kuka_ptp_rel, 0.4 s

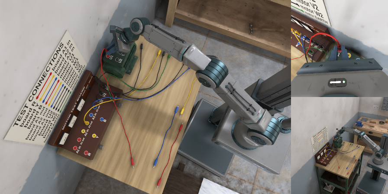R joints 95 56 -7 45 48 56 -68, 78 -799 206, 47 -53 -71, -75 -67 1, 11. Torso joints 496. Base. Camera 440 -411 1171, -25 -12 -96, -49 87 2

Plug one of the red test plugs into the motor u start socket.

PTP_REL {A1 0.06, A2 0.00, A3 0.24, A4 0.82, A5 0.19, A6 -0.65, A7 -0.66}
GRIP(6.0)
